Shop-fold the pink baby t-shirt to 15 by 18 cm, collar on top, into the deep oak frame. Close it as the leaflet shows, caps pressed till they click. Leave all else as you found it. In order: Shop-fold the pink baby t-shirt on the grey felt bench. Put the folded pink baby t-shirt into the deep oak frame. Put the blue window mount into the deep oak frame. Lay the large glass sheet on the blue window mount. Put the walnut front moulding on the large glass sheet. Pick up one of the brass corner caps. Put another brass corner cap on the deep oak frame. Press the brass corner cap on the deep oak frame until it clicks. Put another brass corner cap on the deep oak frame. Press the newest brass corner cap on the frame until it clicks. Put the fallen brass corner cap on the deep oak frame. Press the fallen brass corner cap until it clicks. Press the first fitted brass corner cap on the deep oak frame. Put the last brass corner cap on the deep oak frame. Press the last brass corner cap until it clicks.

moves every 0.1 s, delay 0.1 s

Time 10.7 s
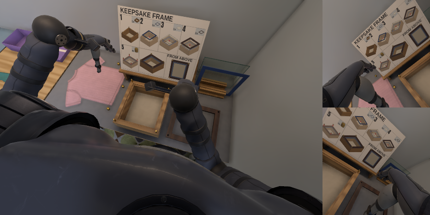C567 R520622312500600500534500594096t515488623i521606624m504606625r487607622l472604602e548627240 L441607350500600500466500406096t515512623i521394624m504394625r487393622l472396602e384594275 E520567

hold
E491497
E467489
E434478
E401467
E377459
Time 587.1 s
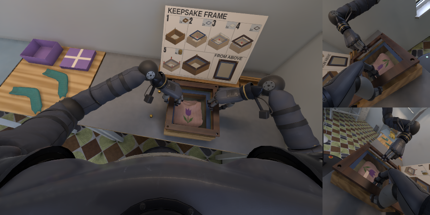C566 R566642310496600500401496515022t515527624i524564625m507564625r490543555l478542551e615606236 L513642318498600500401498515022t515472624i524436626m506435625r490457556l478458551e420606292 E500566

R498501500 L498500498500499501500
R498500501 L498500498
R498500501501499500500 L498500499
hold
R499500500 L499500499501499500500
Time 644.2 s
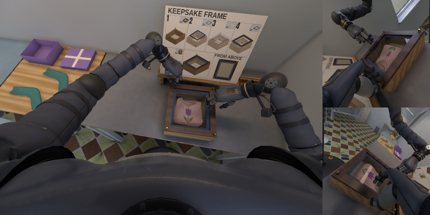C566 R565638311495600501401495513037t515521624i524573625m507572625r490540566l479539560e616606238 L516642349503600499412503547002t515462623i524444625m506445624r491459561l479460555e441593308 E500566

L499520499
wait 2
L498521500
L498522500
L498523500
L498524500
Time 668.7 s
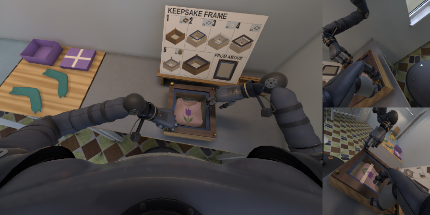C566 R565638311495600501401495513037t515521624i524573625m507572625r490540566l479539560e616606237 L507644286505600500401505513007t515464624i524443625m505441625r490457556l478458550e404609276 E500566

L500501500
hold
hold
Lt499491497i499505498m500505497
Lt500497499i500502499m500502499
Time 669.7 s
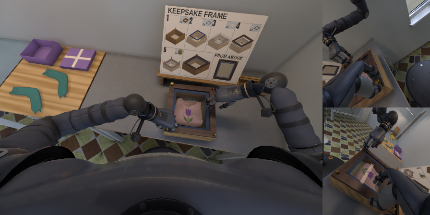C566 R565638311495600501401495513037t515521624i524573625m507572625r490540566l479539560e616606237 L507644286505600500401505513013t515467624i524439625m505439625r490457556l478458550e404609276 E500566

Li499497500m501498500r500501503l500501503
Lr500502507l501502506
Lr500501504l500501502
Ll500500502
Lr500500502l500500502
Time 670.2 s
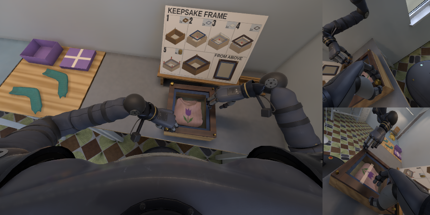C566 R565638311495600501401495513037t515521624i524573625m507572625r490540566l479539560e616606237 L507644286505600500401505513020t515470624i523436625m506436625r490460563l478460556e404609276 E500566

hold
Lr500500502
Lr500500502l500500502
Lr500500502
hold
Ll501501501
L500498500500500501500
L500495500
L500494500500500502500
L501494500500500502500
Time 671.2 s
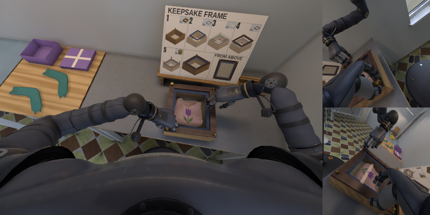C566 R565638311495600501401495513037t515521624i524573625m507572625r490540566l479539560e616606237 L507644286505600500401505513020t515470624i523436625m506436625r490460566l479461560e404609276 E500566

L501495500500500502500
L501495500500500502500
L500495500500500502500
L500495500
L500496500500500501500
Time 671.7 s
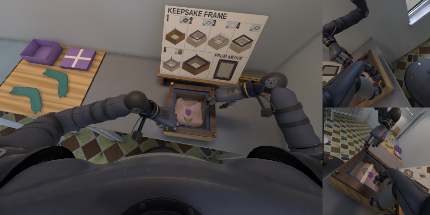C566 R565638311495600501401495513037t515521624i524573625m507572625r490540566l479539560e616606237 L507641286501600500401501513020t515470624i523436625m506436625r490460566l479461560e407609279 E500566

hold
hold
hold
Lt500495500i500504500m500505500
hold
Lt500495500i500505500m500505500
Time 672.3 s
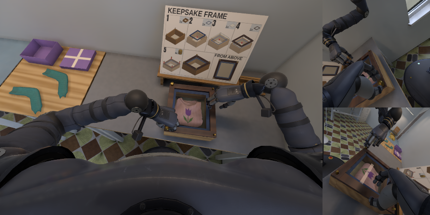C566 R565638311495600501401495513037t515521624i524573625m507572625r490540566l479539560e616606237 L507640286500600500401500513016t515468624i523437625m506438625r490460566l479461560e407608280 E500566

Lt500496500i500505500m500505500
Lt500496500i500505500
Lt500496499i500502499m500502499l500500499
Lt500499500i500502500m500501500l500499500
Lt500497499i500502500m500502500l500500499
Lt501493498i499504499m500504499r500500497l500499498
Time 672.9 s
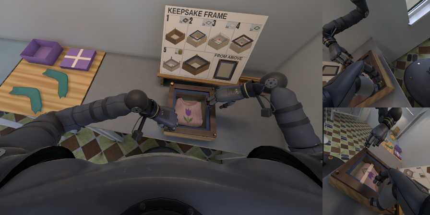C566 R565638311495600501401495513037t515521624i524573625m507572625r490540566l479539560e616606237 L507640286500600500401500513003t515462624i523444625m506444625r490460566l479461559e407608280 E500566

Lt500501500i501500500m500499500r499500500l500500501
Li500499500m500498500r500500501l500500501
hold
hold
hold
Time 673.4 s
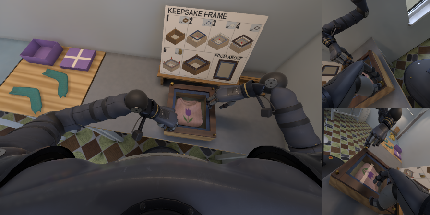C566 R565638311495600501401495513037t515521624i524573625m507572625r490540566l479539560e616606237 L507640286500600500401500513003t515462624i523445625m506444625r490460566l478461560e407608280 E500566

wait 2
L500501500
L500503500
L500504500
L500504500
L500505500
L500507500m500500501
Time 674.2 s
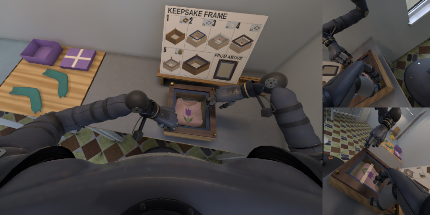C566 R565638311495600501401495513037t515521624i524573625m507572625r490540566l479539560e616606237 L507641286500600500401500513003t515462624i523445625m506444624r490460566l478461560e407609279 E500566

L499507499m500498501
L499507499t500495499i500501500m500499501r500500499l500500499
L498508500t500493498i500502499m500500501r500500497l501500497
L498508500
Lr500500497
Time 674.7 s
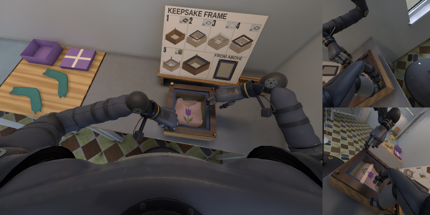C566 R565638311495600501401495513037t515521624i524573625m507572625r490540566l479539560e616606238 L507642287501600500401501514002t515463624i523445625m506446623r490460565l479461559e407609279 E500566

Lr500500497l500500498
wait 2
L498509500r499499498l500499499
L498510500
L498512500
L498515500
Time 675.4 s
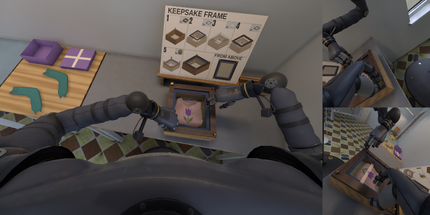C566 R565638311495600501401495513037t515521624i524573625m507572625r490540566l479539560e616606238 L508642287501600501401501514001t515463624i523446624m506446622r490459560l478460555e407609279 E500566

L498517500
L497520500
L497521500
L497523500
Lr500500501
L497524500
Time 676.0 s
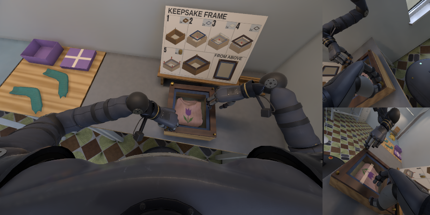C566 R565638311495600501401495513037t515521624i524573625m507572625r490540566l479539560e616606238 L508642287502600502401502514002t515464624i523447624m506447621r490459560l478460555e407609279 E500566

hold
R501501502 L501501502500500500500
hold
hold
hold
Lt500494498i500501500m500501499r500500499
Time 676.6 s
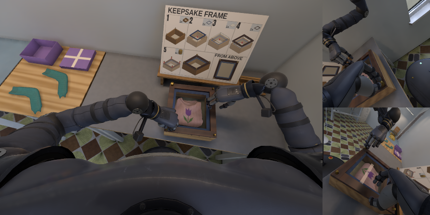C567 R565638311495600501401495513037t515521624i524573625m507572625r490540566l479539560e616606237 L508641287502600502401502514000t515461623i523447624m506446624r490459561l478460555e407609279 E500566

Lt501493498i499502500r500499499l500500499
L501502500t501495499i499500500m500500499
L501502500499500500500t501502500i500495501m500494501r500500502l500500502
L500501499499500501500t500510501i501489501m500489502l501502503
L500500499499500501500t500512501i501489501m500489502l501502503
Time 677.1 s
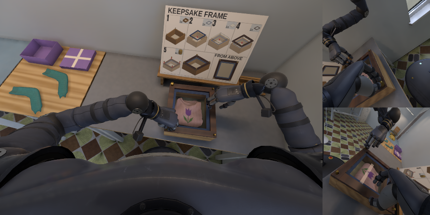C566 R565638311495600501401495513037t515521624i524573625m507572625r490540566l479539560e616606237 L508642287502600501401501514002t515461623i523444625m506443624r490459561l478460555e407609279 E500566

L499500499t500512502r500500502l501501504
L499498499499500501500r500500502l500500502
Lt500501500r500500502
Lr500500502l500499501
hold
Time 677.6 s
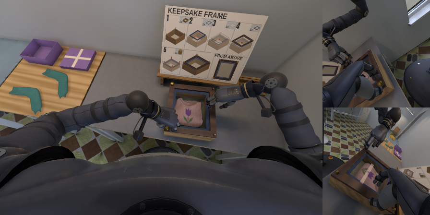C566 R565638311495600501401495513037t515521624i524573625m507572625r490540566l479539560e616606237 L507641286500600500401500514022t515472624i524435625m506434625r490459565l478461559e407609279 E500566

Lr500501501
Lr500501501
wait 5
L499502500500500499500
L499504500
L499504500500500499500
L500504500
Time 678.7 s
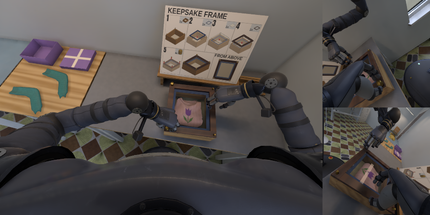C566 R565638311495600501401495513037t515521624i524573625m507572625r490540566l479539560e616606237 L507642286501600499401501514022t515472624i524435625m506434625r490460566l479461560e407609279 E500566

L500504500500500499500
L500505499500500498500
L500505499
L500504500500500499500
hold
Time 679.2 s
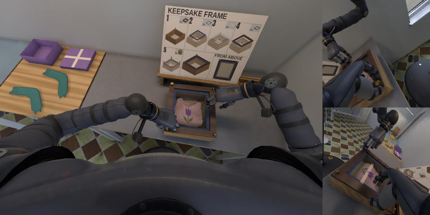C566 R565638311495600501401495513037t515521624i524573625m507572625r490540566l479539560e616606237 L507644286503600500401503514022t515472624i524435625m506434625r490460566l479461560e406609277 E500566

hold
hold
Lt500495500i500505500m500505500
hold
Lt500495500i500505500m500505500
Lt500496500i500505500m500505500
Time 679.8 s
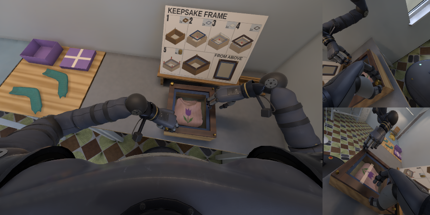C566 R565638311495600501401495513037t515521624i524573625m507572625r490540566l479539560e616606237 L507645286503600499401503514014t515468624i524439625m506438626r490460566l479461560e405609277 E500566

Lt500501500i500505500m500505500
Lt500501500i500506500m500505500
Lt500497499i500501499m500501499
Lt501491498i499502499m500502498r500500499l500500499
L499501500t501487496i499503498m500503497r500500497l500500497
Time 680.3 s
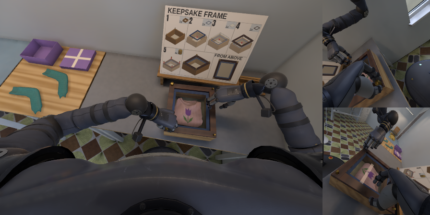C566 R565638311495600501401495513037t515521624i524573625m507572625r490540566l479539560e616606237 L507645286503600499401503514010t515468625i524443626m506443626r490460566l478461560e405609277 E500566

Lt501486496i499505498m500505498l501500497
Li499506498r500500497
Lt501489497r500500497l501499498
Ll501500498
Lr500500497l500500498
Lr500500497l500500498
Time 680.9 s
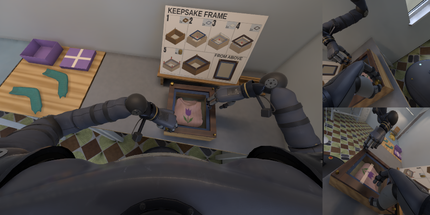C566 R565638311495600501401495513037t515521624i524573625m507572625r490540566l479539560e616606237 L507645286503600499401503514008t515466624i524444625m506443625r490460561l479460556e405609277 E500566

hold
Lr500499498l500499498
hold
hold
Lr500499499l500499498
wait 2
L500499500t502488496r499499499
hold
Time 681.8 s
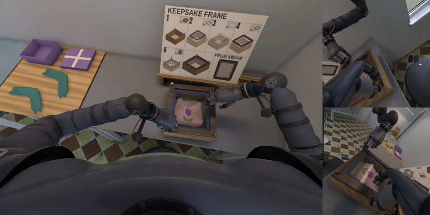C566 R565638311495600501401495513037t515521624i524573625m507572625r490540566l479539560e616606237 L507645286503600499401503514008t515466624i524443625m506443625r490458557l478458551e405609276 E500566

L500499500
L500498500
hold
hold
L500498500
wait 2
Lt501494499i499503499m500503499
Lt499500500i500501500m500501500
Lt500501500i500498500m500498500
Lt500502500i500497500m500497500
Lt500503500i500496500m500496500
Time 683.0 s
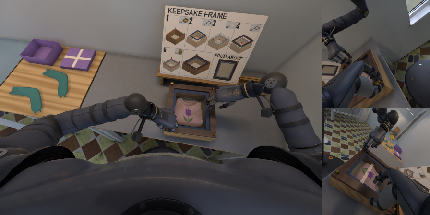C566 R565638311495600501401495513037t515521624i524573625m507572625r490540566l479539560e616606237 L507644286503600500401504514011t515468625i524442626m506441626r490458556l478458551e405609277 E500566

Lt500508500i500491500m500492500r500501502l500501501
Li500492500m500492500r501503503l501503503
L500500499t500504500r500501506l501502505
Lr500501504
Lr500500503l500500502
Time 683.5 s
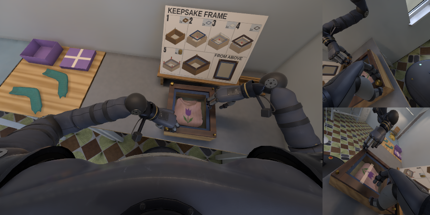C566 R565638311495600501401495513037t515521624i524573625m507572625r490540566l479539560e616606237 L507644286503600500401503514028t515475625i524432626m506432626r490460561l479461555e405609277 E500566

Lr500500502l500500503
Li499500500r500500502
Lr500500502l500500503
Lr500500502
Lr500500502
Ll501500501
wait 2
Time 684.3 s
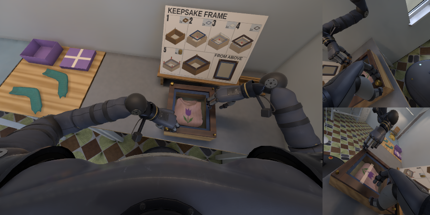C566 R565638311495600501401495513037t515521624i524573625m507572625r490540566l479539560e616606237 L507644286503600499401503514028t515475625i523432626m506431626r490460566l479461560e405609277 E500566

L500496500
L499492500
L497488500
L494487500
L489487500
L485488499
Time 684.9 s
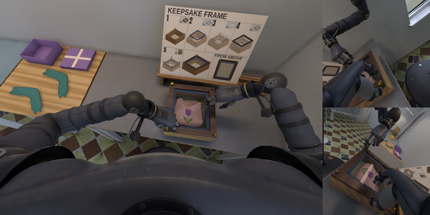C566 R565638311495600501401495513037t515521624i524573625m507572625r490540566l479539560e616606237 L506640286503600500401503514028t515475625i523432626m506431626r490460566l479461560e404608278 E500566

L483488499
L483488498
L482489498
L481491499
L483492499
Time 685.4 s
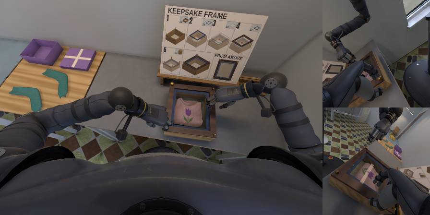C566 R565638311495600501401495513037t515521624i524573625m507572625r490540566l479539560e616606237 L497633285503600500401504514028t515475625i523432626m506431626r490460566l479461560e396603276 E500566

L486494499
L491496500
L494497500
hold
hold
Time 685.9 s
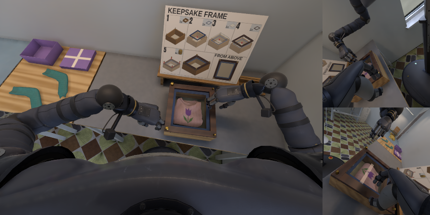C566 R565638311495600501401495513037t515521624i524573625m507572625r490540566l479539560e616606237 L490630285503600500401503514028t515475625i523432626m506431626r490460566l479461560e390598274 E500566

hold
R503499495t500493500i500506500m500507500 L498502500
R507499489 L495503499500499500500
R511498482500501499500 L493505497500498500500
R513498476t500498500 L491507497500498500500
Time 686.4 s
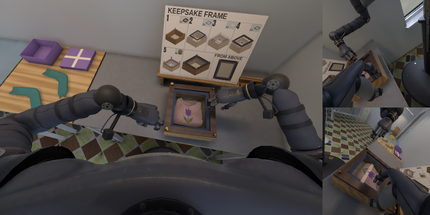C567 R566638308495600501401495513046t515516624i524577625m507577625r490540566l479539560e617605234 L489631285503600499401503513028t515475625i523432626m506431626r490460566l479461560e388597273 E500566

R516497472500501499500 L490508497500498501500
R518497470499501498500 L489508497500497501500
R517498469 L488509496500497500500
R514500469499501499500 L488509497500497500500
R509503469 L488509497500497501500
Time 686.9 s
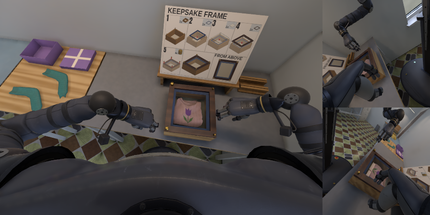C566 R575636294497600501401497515050t515514624i524579625m507579625r490540566l479539560e619598218 L484635283503600500400503508028t515475625i523432626m506431626r490460566l479461560e383595266 E500566

R504505469e486496466 L488509497500497501500
R502507469499501499500e484497466 L488509497500497500500
R501507469 L488509497500497500500
R501508470500501499500 L488509496500497501500
R501508471 L489508495
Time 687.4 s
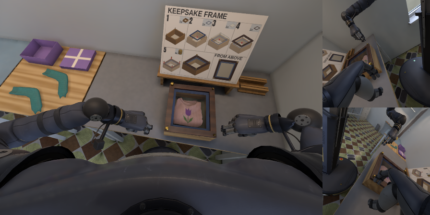C566 R578639277498600500402498517050t515514624i524579625m507579625r490540566l479539560e612595199 L477640282502600499400502503028t515475625i523432626m506431626r490460566l479461560e377591260 E500566

R501510472499500499500 L489507494500498500500
R500511473499500499500e476497474 L489506494500497500500
R498513475e467505476 L489506493500497500500
R497514476500501499500e463507478 L489506493500497500500
R496516477e464507481 L489506492500497500500
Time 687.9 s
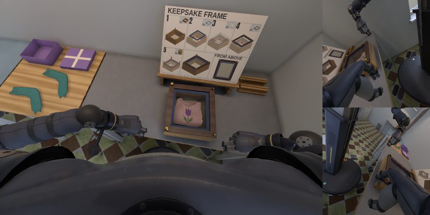C566 R578645262499600501402499518050t515514624i524579625m507579625r490540566l479539560e599593183 L471644279501600500400501498028t515475625i523432626m506431626r490460566l479461560e373586254 E500566

R495518478e463508485 L489505492
R493520481e464507488 L489505492500498500500
R492521482e472502490 L489506492500497501500
R490523484 L489507493500497501500
R489525485 L489507495500497500500
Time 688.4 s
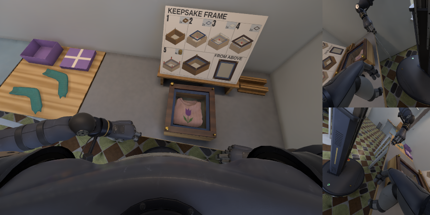C566 R575655251500600501402500519050t515514624i524579625m507579625r490540566l479539560e581596175 L465647274501600500400501493028t515475625i523432626m506431626r490460566l479461560e369579248 E500566

R488526487e492494494 L488508496500497500500
R488527488 L488508495500498501500
R488528489 L489507495500498501500
R488528491 L489507494500497500500
R487529494e502502502 L489507494500497500500
